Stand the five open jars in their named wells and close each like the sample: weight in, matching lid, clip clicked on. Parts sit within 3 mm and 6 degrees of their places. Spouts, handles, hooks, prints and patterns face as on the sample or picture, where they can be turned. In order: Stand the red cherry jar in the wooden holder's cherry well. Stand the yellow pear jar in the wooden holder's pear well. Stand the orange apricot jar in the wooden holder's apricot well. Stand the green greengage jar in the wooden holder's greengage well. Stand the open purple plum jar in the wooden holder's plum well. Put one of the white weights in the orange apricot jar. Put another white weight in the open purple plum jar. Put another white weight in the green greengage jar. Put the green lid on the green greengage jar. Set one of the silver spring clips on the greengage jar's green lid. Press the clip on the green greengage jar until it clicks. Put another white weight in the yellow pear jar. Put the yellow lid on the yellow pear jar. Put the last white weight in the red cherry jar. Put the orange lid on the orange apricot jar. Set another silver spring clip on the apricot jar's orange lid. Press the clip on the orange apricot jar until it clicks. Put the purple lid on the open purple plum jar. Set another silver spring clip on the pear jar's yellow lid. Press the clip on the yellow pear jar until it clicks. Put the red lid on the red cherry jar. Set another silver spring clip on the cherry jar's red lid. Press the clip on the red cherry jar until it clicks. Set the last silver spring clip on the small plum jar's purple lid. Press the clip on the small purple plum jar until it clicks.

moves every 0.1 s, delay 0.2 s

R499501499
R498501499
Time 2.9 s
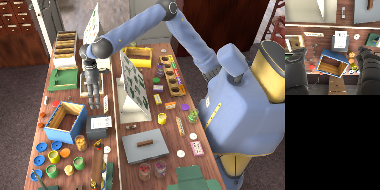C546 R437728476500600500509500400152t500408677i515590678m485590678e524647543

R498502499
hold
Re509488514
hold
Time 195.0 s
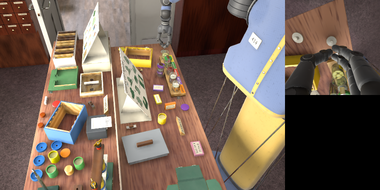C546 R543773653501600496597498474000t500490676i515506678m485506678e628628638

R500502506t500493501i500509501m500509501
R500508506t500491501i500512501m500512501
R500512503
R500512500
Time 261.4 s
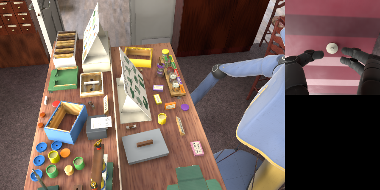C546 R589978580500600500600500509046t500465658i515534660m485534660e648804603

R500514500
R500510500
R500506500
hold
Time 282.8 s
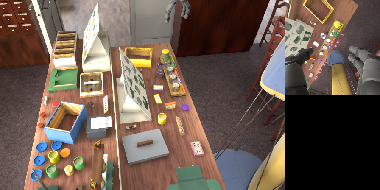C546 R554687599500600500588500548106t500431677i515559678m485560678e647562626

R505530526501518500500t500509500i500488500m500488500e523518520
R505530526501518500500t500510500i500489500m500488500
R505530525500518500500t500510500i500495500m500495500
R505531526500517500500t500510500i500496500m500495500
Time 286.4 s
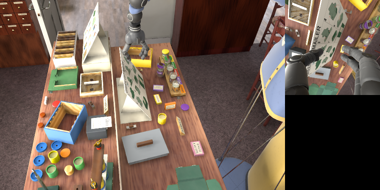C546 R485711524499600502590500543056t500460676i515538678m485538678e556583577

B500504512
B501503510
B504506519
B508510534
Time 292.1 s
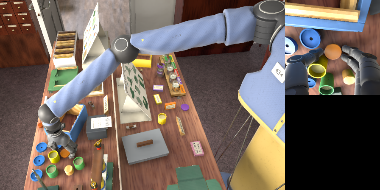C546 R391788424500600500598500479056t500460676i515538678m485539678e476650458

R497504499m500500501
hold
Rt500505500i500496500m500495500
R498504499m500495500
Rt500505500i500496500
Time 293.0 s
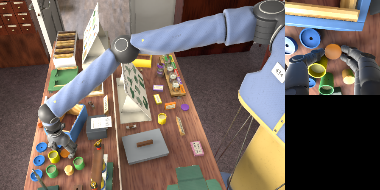C546 R392787424500600500598500479046t500465677i515535678m485535678e476650458

Ri500501500m500495500
Rt500506499i500496500m500497500
Rt500516495i500488497m500490497
Rt500526492i500481495m500482495
Rt500526491i500479494m500479494
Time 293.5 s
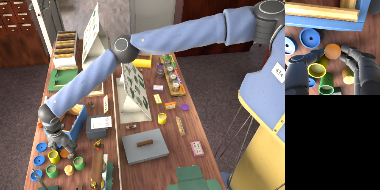C546 R392787424500600500598500479045t500465676i515534678m485533678e476650458

Rt500526491i500478494m500479494
hold
hold
R497498500
R498491500
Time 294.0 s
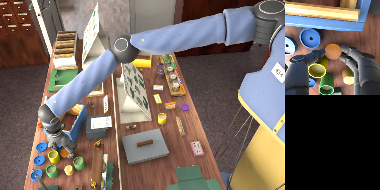C546 R391788424500600500598500479042t500468676i515533678m485531677e476650458

R500479499
R506470500e494458548
R518469503e498453560
R533475506e503461570
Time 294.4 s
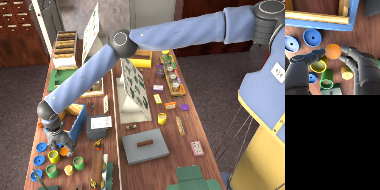C546 R393779424499600500598501479042t500468676i515533678m485531678e474642465

R544483508e509469574
R551489509e513473573
R554493509e515477567
R556493509e516480562
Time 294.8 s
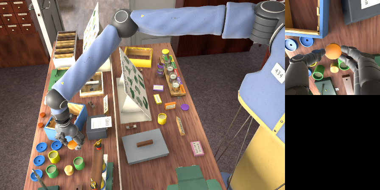C546 R410770427498600501598502479042t500468676i515533678m485531678e476631486

R555493509e519483560
R555493509e519486555
R555494510e520487552
R555494510e521489550
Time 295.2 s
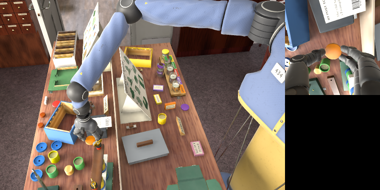C546 R434766431499600500598502479042t500468676i515533678m485531678e482626505

R554495510e522491548
R555496510e523492547
R555497512e524493546
R554498515e525494545
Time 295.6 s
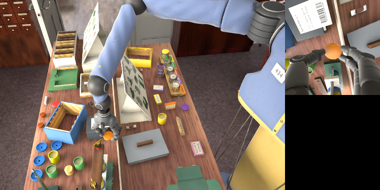C546 R458763435499600500598501479042t500468676i515533678m485531678e488624518

R552498519e527495545
R552498522e530496548
R550498526e533496548
R548497528e536496549
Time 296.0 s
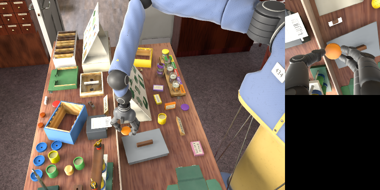C546 R481762443499600500598501479042t500468676i515533678m485531678e496624531

R545497532e541496552
R543498535e547499555
R540497538e553498557
R538497541e559496558
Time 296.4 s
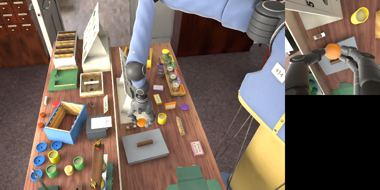C546 R501760456499600500598501478042t500468676i515533678m485531678e508623547

R535497543e566496559
R532497545e574497559
R531497547
R529497547
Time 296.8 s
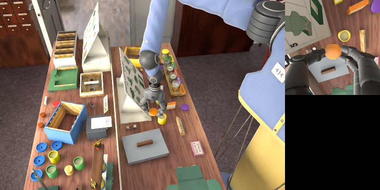C546 R517758475500600500598500478042t500468676i515533678m485531678e529622565

R528497547
R526497546
R526497546e603495542
R527497546e608497535
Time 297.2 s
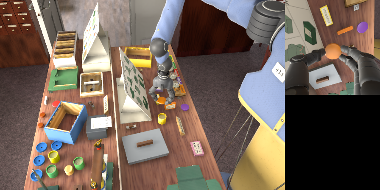C546 R529756495500600500598500478042t500468676i515533678m485531678e557621582

R527497546e610496528
R528497548e613492522
R527497547e612491516
R527499546e607489508
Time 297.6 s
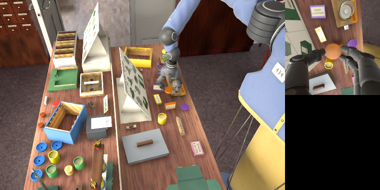C546 R541755515500600500598500479042t500468676i515533678m485531678e591620591

R522504539e591491503
R516509529
R509511517
R504510508
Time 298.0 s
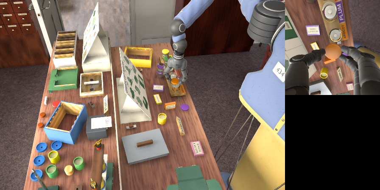C546 R551756532499600500598500479042t500468676i515533678m485531678e615618593

R500507501
R499503499
Re533500498
hold
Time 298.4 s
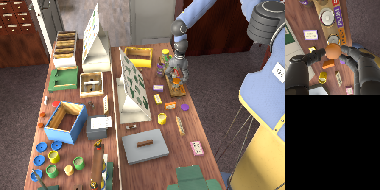C546 R553758534500600500598501478042t500468676i515533678m485531678e617617593

hold
R499501498
hold
hold
hold
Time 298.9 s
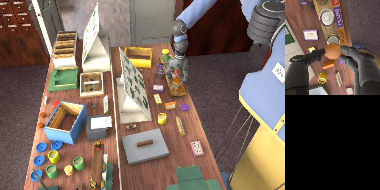C546 R553759534500600500598501478042t500468676i515533678m485531678e618618593

hold
R499500498
R499499497
hold
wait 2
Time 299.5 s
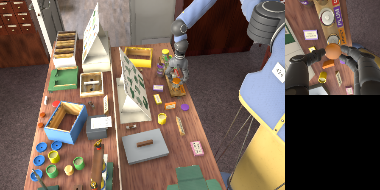C546 R553758534499600500598501479042t500468676i515533678m485531678e618618593

R500502503500500499500
R502504507
R503508510e542499497
R503513511
R501515508
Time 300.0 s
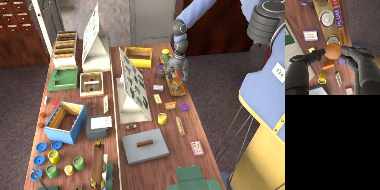C546 R553759536500600500598500479042t500468676i515533678m485531678e620618593

R500516502
R499512499
R498508498
hold
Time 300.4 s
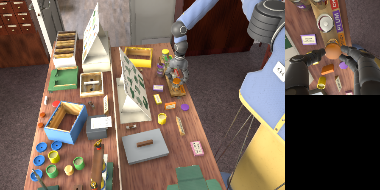C546 R554765539500600500598500479042t500468676i515533678m485531678e619619593

hold
hold
hold
R499502498e533500499
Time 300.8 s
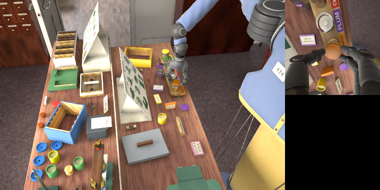C546 R554766539500600500598500479042t500468676i515533678m485531678e618619593

Rt500519494i500483495m500484495
Rt500507499i500494499m500494499
Rt500499500i500501500m500501500
Rt500498500i500502500m500502500
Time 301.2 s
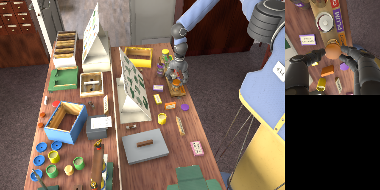C546 R554766539500600500598500479042t500467676i515533678m485531677e619620593

Rt500497500i500503500m500503500
Ri500503500m500503500
hold
Rt500499500i500501500m500502500
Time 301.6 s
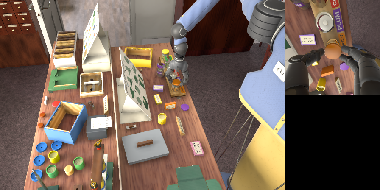C546 R554767539500600500598500479049t500464676i515536678m485534678e619620593

Rt500498500m500502500
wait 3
R499496499
R499490498
R497482495
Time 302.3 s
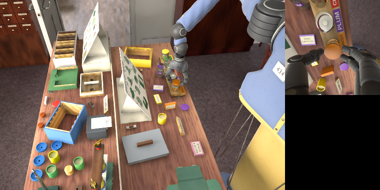C546 R554766539500600500598500479053t500462676i515537678m485537678e619620593

R493477490t500495500i500504500m500505500e531492499
R485479479500503500500t500494500i500505500m500506500e516496499
R476485467500508500500e494501499
R471493460500517500500e479503500
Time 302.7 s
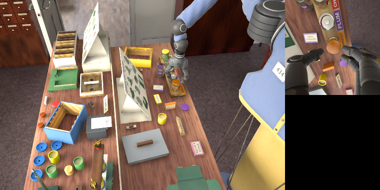C546 R552757535500600500597500477059t500458676i515540678m485540678e618618593

R470499459500525499500e475508500
R473499463500529500500e479504498
R477500467500531500500e485503499
R480501469500532500500e488504499
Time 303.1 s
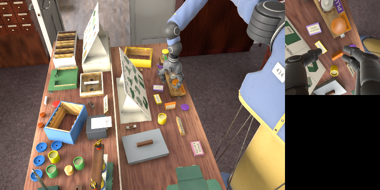C546 R540755520500600500585500447064t500456676i515542678m485542678e594621592

R479500470500532500500
R479500471500531500500
R479501471500531500500
R479501470499531500500
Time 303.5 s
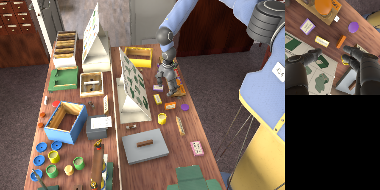C546 R531755508500600501553500415064t500456676i515542678m485542678e574621588

R479501470499531500500
R480501471500531500500
R480500471500532500500
R479500471500531501500
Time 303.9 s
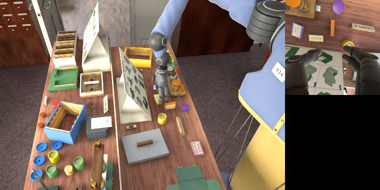C546 R522755496500600500509500400064t500456676i515542678m485542678e555621581

R479501471500531501500
R478502471500531500500
R478502472500531500500e485496492
R478504472500531500500
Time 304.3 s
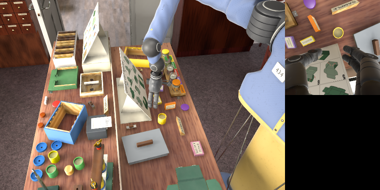C546 R514755484500600500464500407064t500456676i515542678m485543678e539622572

R477506472500531501500
R478511474500531500500
R477513477499531500500
R475516478499531500500
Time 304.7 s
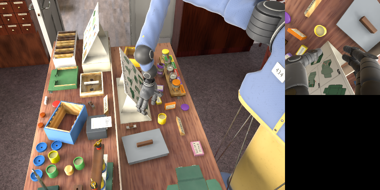C546 R504757473500600501427501432064t500456676i515542678m485543678e523621561

R472519479500530501500e489502490
R465524482500527501500e488503487
R462527487500522501500
R467527495500513500500
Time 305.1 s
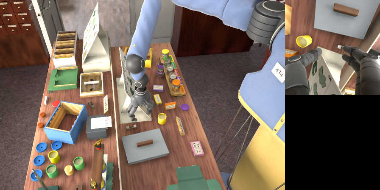C546 R492764465500600500405500469064t500456676i515542678m485543678e511623550

R477525501500505501500
R487519503
R494512502
R498506500
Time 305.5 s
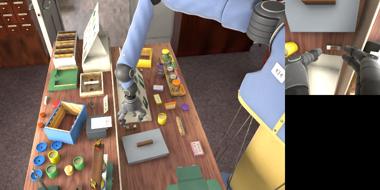C546 R482774464500600500402500481064t500456676i515542678m485543678e506627544

R499503499500500500500
hold
hold
hold
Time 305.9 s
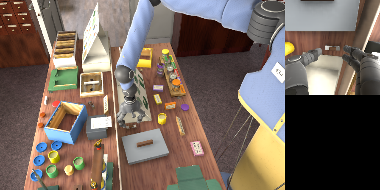C546 R481776464500600500402500481064t500456676i515542678m485543678e506628544

hold
hold
R500502500
hold
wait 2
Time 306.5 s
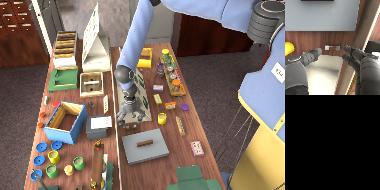C546 R482776465500600500402500481064t500456676i515542678m485543678e506628544

R499505500
R500509500
R500516500
R500521500e508502509
R500520500
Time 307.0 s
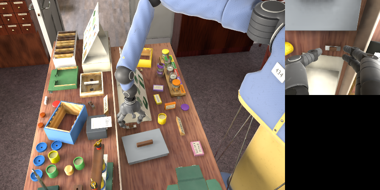C546 R482779465500600500402500481064t500456676i515542678m485543678e506630544

R499516499
R500511499
R500508500
hold
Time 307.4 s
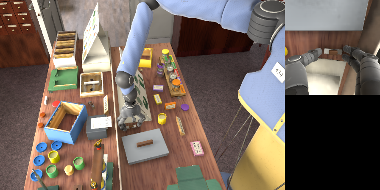C546 R482786465500600500402500481064t500456676i515542678m485543678e504632541

hold
hold
Rt500505500i500495500m500495500
hold
hold
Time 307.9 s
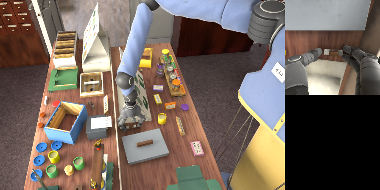C546 R482786465500600500402500481062t500457676i515541678m485542678e504633541

Rt500505500i500495500m500496500
Ri500495500m500496500
Rt500499500i500501500m500496500
Ri500501500m500496500
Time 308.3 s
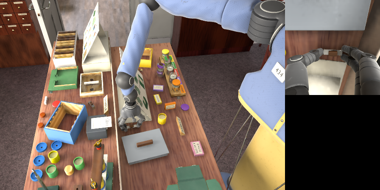C546 R482786465500600500402500481053t500462677i515537678m485536678e504633541

Rt500505499i500497499m500498500
Rt500510498i500492499m500495499
Rt500514497i500489498m500493498
Rt500511498
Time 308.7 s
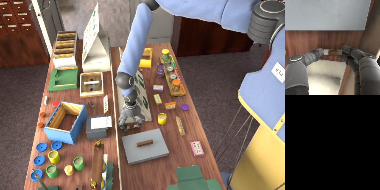C546 R482786465500600500402500481050t500463676i515538678m485533678e504633541

Rt500511498i500486498
Rt500511498i500485497m500498500
Rm500500501
Ri500484497
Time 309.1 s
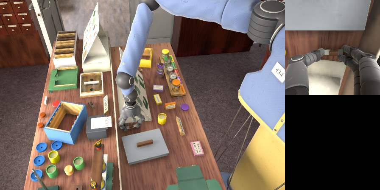C546 R482786465500600500402500481045t500465676i515538678m485528676e504633541

Rt500505499i500492499
Rt500500499i500499500m500500499
Rt500498500i500501500m500501499
Rt500498500i500503500m500503500
Rt500497500i500504500m500505500
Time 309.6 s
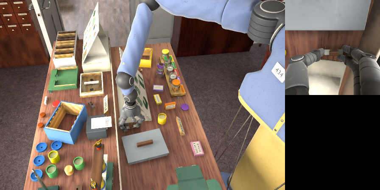C546 R482786465500600500402500481047t500464676i515539679m485528676e504633541

Rt500494500i500506500m500511501
Ri500504500m500511501
Ri500500499
Ri500498500m500505501
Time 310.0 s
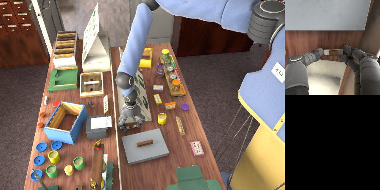C546 R482786465500600500402500481058t500459676i515544678m485535677e504633541

Ri500498500
hold
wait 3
R499498499
R499493499
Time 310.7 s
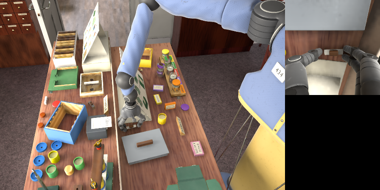C546 R482786465500600500402500481063t500457676i515543678m485542678e504633541

R499485499
R499479498
R500477499e517484522
R499479499e517483523
